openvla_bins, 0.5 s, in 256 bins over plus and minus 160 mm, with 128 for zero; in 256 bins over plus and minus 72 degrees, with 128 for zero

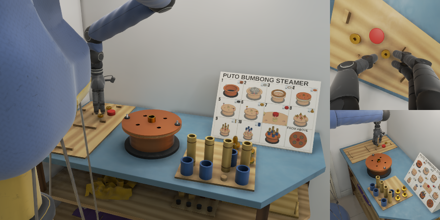R -325 -11 1606, 0 92 40, 17 39 -90, 38, tips 0 -31 177, 15 30 178, -15 30 178. Base. Camera 696, 0 -92 -40

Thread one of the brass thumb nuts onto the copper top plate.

128 145 136 128 128 128 64 128 128 128 128 128 128 128 128 128 128 128 128
